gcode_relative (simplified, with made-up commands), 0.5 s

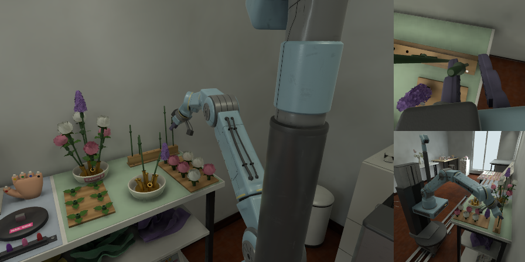R 792 -164 142, 62 21 -76, 34 -94 1, 23. Base. Camera -179 392 534, 76 -55 -35, -59 -81 0

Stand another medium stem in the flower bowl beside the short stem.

G91 G1 X1.7 Y0.3 Z-0.6 A0.0 B0.0 C0.0 S0.0
